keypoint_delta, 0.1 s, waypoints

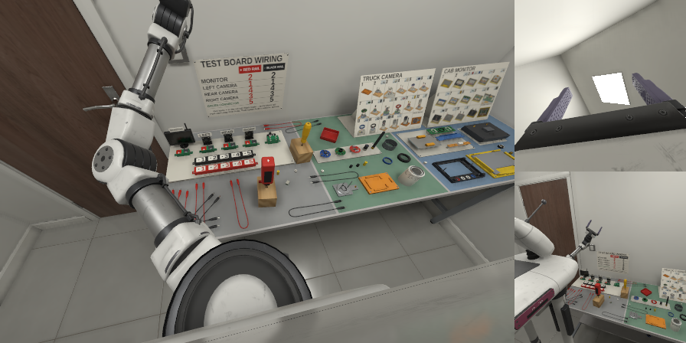R -103 -64 604, 50 -84 21, -79 -55 -27, 110. Base. Head -11 52. Camera 654, 0 79 61, 100 0 0

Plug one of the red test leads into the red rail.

R522526498483557576536512552 B500500500 E504499
